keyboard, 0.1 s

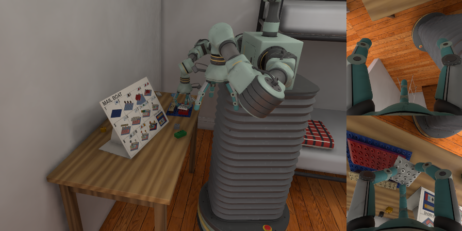R 81 634 1430, 1 100 3, -39 3 -92, 51, tips 0 -26 144, 34 15 146, -34 15 147. L 163 371 861, 0 100 0, -2 0 100, 142, tips 0 82 147, 71 -41 147, -71 -41 147. Base. Camera 714, 1 44 90, 100 -2 0

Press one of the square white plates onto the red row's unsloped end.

R> f6 w8 q2 x15
